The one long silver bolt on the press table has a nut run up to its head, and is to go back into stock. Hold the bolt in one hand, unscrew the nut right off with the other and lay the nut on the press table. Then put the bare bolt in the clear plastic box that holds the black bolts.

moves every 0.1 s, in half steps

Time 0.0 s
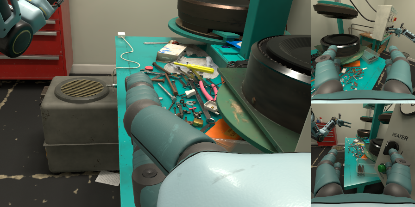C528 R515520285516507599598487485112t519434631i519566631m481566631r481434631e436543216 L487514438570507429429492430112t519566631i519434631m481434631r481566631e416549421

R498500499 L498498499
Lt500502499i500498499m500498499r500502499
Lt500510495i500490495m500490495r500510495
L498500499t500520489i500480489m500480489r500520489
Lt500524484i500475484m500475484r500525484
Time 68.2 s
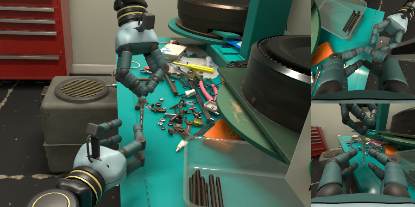C528 R491579365534500594594501466023t519481631i519519631m481519631r481480631e422571256 L499562380522583448408500462000t519509628i519493626m481493627r481506627e424505450

R500490497t500503499i500495499m500495499r500505499 L498498499481502492500t500502501i500496502m500501500r500501500
R501488496t500508497i500487495m500487495r500513495 L499498502479500491500t500486493i500518490m500520488r500481488
R501488496t500498502i500505502m500505502r500496502 L499502502483500492500t500474484i500535475m500535472r500465473
R501488496 L500504500t500476485i500533475m500532472r500467473
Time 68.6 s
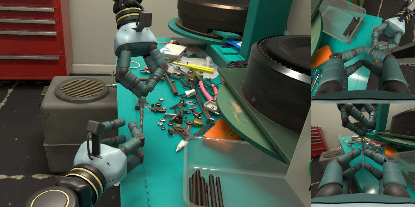C528 R492578365534500594594501466005t519488629i519509628m481509628r481491628e422571256 L499562380524576440407500462000t519506626i519496624m481495626r481505626e422501449

R501488496 L500506500t500485491i500521485m500526479r500474480
R501488496i500504501m500504501 L498506499t500492495i500513492m500518487r500482487
R501490496 L498506499t500498499i500505498m500510494r500490494
Lt500504502i500496502m500501500r500499500
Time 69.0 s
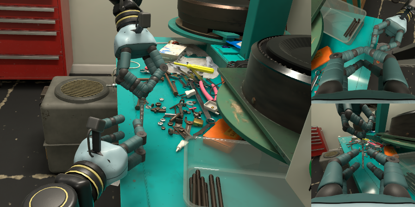C528 R492576364534500594594500466017t519484631i519517631m481517631r481484631e422571256 L499562380525575438407501463000t519507626i519496624m481495626r481505625e421500449

Lt500509504i500488505m500493504r500507504
R500498500
Lt500495498i500506497m500508496r500492496
Lt500480489i500527483m500527480r500476483
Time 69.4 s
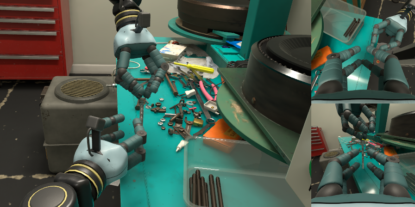C528 R492575364534500594594500466017t519484631i519517631m481517631r481484631e422571256 L499562380525575439407501462009t519513629i519488628m481491628r481506626e421500449

Lt500473483i500536473m500535470r500469474
Lt500482489i500525481m500531474r500474479
Lt500489494i500517489m500523483r500482487
Lt500495497i500508495m500515490r500490494
Lt500501500i500499500m500507496r500498499
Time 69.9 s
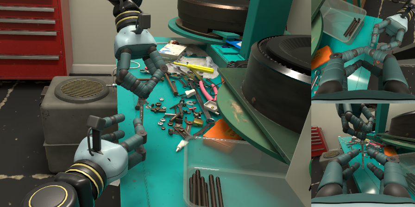C528 R492575364534500594594501466017t519484631i519517631m481517631r481484631e422571256 L499563380525575439407501462000t519507626i519496624m481493626r481503623e421500449

Lt500507503i500490504m500499501r500506504
Lt500509504i500487505m500496503r500509506
Lt500504502i500494503m500500501r500505504
Lt500488494i500516492m500518489r500488493
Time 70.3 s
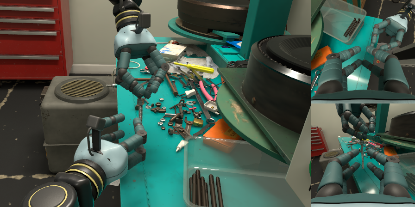C528 R492575364534500594594501466017t519484631i519517631m481517631r481484631e422571256 L499563380525575439407501462012t519514629i519486628m481490629r481506625e421500449

Lt500475485i500534477m500533474r500473479
Lt500475485i500534475m500533471r500471476
Lt500484491i500523484m500529477r500476482
L498502496t500490495i500515491m500521485r500484490
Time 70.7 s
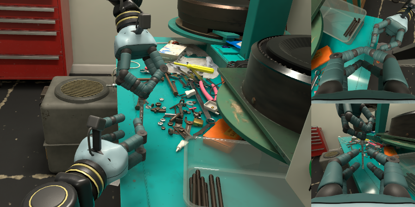C528 R492575364534500594594501466017t519484631i519517631m481517631r481484631e422571256 L499563380525575438407501462000t519506626i519496624m481494626r481503623e421500449

Lt500496498i500507496m500514491r500492495
Lt500502502i500498501m500506498r500499501
Lt500508504i500489505m500497503r500508505
Lt500508504i500488505m500496503r500509506
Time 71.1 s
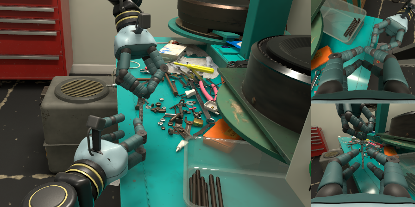C528 R492575364534500594594501466017t519484631i519517631m481517631r481484631e422571256 L499563380526575439407501462004t519511629i519491627m481491628r481504624e421500449

Lt500502501i500497502m500502500r500503503
Lt500486493i500519490m500521487r500485492
Lt500474484i500535475m500535471r500471478
Lt500476485i500533475m500535470r500471477
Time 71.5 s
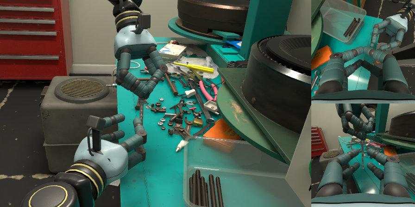C528 R492575364534500594594501466017t519484631i519517631m481517631r481484631e422571256 L499563380525575439407501462000t519506626i519496625m481493628r481502623e421500449

Lt500485491i500522484m500529477r500477483
Lt500491495i500514491m500522485r500485490
Lt500497499i500506497m500514492r500493497
Lt500503502i500497502m500505498r500502502
Lt500509504i500488505m500496502r500510505
hold
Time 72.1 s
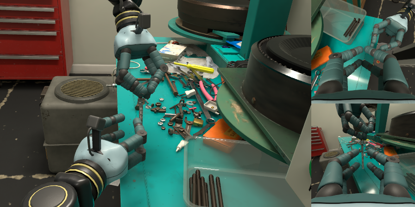C528 R492575364534500594594501466017t519484631i519517631m481517631r481484631e422571256 L499563380526575439407501462005t519512629i519490627m481490629r481504624e421500449

Lt500501500i500497501m500503499r500504502
Lt500485493i500520489m500522487r500485492
Lt500474484i500535475m500535472r500471479
Lt500477485i500533475m500534470r500471477
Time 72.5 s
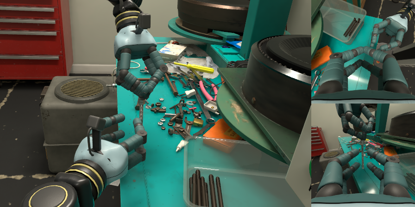C528 R492575364534500594594501466017t519484631i519517631m481517631r481484631e422571256 L499563380525575439407501462000t519506626i519496624m481493628r481502623e421500449

Lt500485491i500522485m500529478r500478484
Lt500492496i500514492m500521486r500486491
Lt500498499i500505497m500513492r500494497
Lt500504502i500496502m500504498r500503502
Lt500509504i500488505m500496503r500510506
Lm500497502r500510505
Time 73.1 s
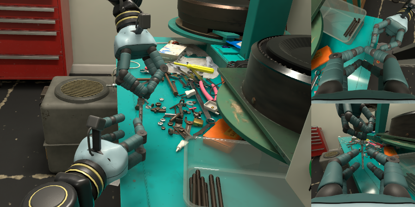C528 R492575364534500594594501466017t519484631i519517631m481517631r481484631e422571256 L499563380526575439407501462002t519510628i519492626m481491629r481503624e421500449

Lt500501501i500497502m500502500r500504503
Lt500496498i500504498m500507497r500500501
Lt500494498i500508497m500509496r500497501
Lt500494498i500508497m500509496r500497500
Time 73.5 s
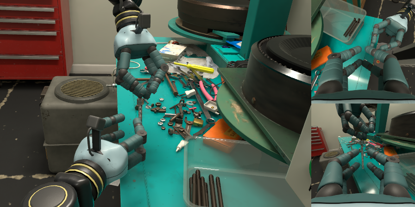C528 R492575364534500594594501466017t519484631i519517631m481517631r481484631e422571256 L499563380525575439407501462004t519510628i519490627m481492629r481503624e421500449

Lt500495499i500507498m500510496r500497500
Lt500496499i500506498m500511495r500496499
Lt500496498i500506498m500511494
Lt500502501i500497502m500503499r500503503
Lt500504502i500493503m500498501r500507504
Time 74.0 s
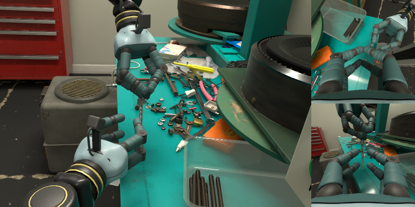C528 R492575364534500594594501466017t519484631i519517631m481517631r481484631e422571256 L499563380525575439407501462000t519508628i519493627m481492629r481503624e421500449

Lt500504502r500508504
Lt500498499i500503499m500507497r500500501
Lt500488495i500517492m500519489r500489494
Lt500488494i500518491m500519488r500488493
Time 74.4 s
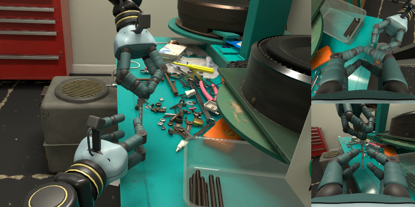C528 R492575364534500594594501466017t519484631i519517631m481517631r481484631e422571256 L499563380525575439407501462000t519506628i519495627m481493629r481502624e421500449

Lt500492496i500513493m500516490r500491494
Lt500499500i500503499m500507497r500500501
Lt500506502i500493503m500497502r500509505
Lr500509505
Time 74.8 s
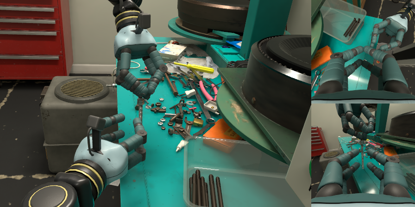C528 R492575364534500594594501466017t519484631i519517631m481517631r481484631e422571256 L499563380526575439407501462000t519509629i519492628m481491630r481504624e421500449

Li500494502m500497501
Lt500498499i500503498m500504497r500502501
Lt500495499i500506498m500508497r500499501
Lt500495498i500507497m500510496r500496500
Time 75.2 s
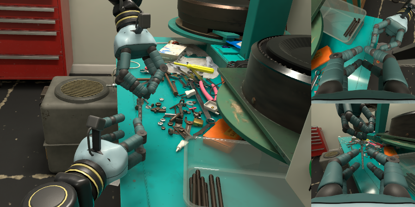C528 R492575364534500594594501466017t519484631i519517631m481517631r481484631e422571256 L499563380525575439407501462000t519508629i519493628m481492629r481504624e421500449

Lt500496498i500506497m500509496r500496500
Lt500496498i500506497m500510495r500496499
Lt500499500i500502499m500507497r500499501
Lt500504502i500495503m500499501r500507504
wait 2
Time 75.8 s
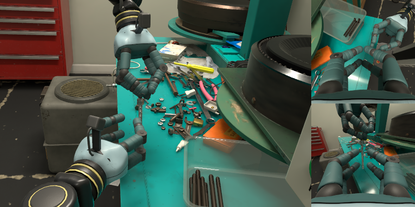C528 R492575364534500594594501466017t519484631i519517631m481517631r481484631e422571256 L499563380525575439407501462000t519509629i519492628m481491630r481504625e421500449

Lt500490496i500514493m500516491r500491496
Lt500488494i500517491m500518489r500489494
Lt500489495i500516491m500518489r500489494
Lt500497499i500505498m500509496r500497500
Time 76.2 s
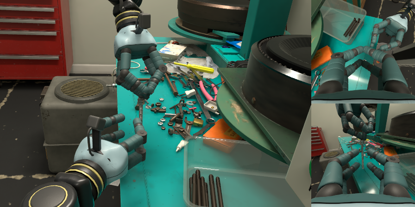C528 R492575364534500594594501466017t519484631i519517631m481517631r481484631e422571256 L499563380525575439407501462000t519506628i519495627m481493629r481502623e421500449

Lt500504502i500495502m500499501r500507504
Lt500505502i500493502m500497501r500509505
Lr500508504
Lt500499499i500502499m500504498r500502502
